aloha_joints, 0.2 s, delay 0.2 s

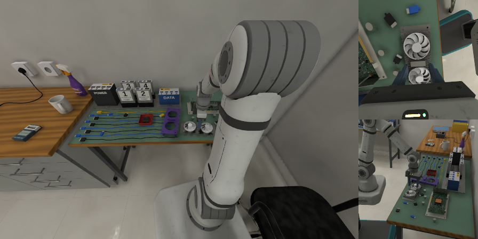R joints 15 8 126 0 45 -85, 434 -97 67, 1 0 -100, -94 33 -1, 54. Torso joints 408. Camera 1 131 590, 67 -17 -72, -24 -97 0
[0.256, 0.135, 2.202, 0.003, 0.794, -1.492, 0.49, 0.408]

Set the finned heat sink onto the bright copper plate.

[0.255, 0.155, 2.208, 0.001, 0.774, -1.489, 0.56, 0.408]
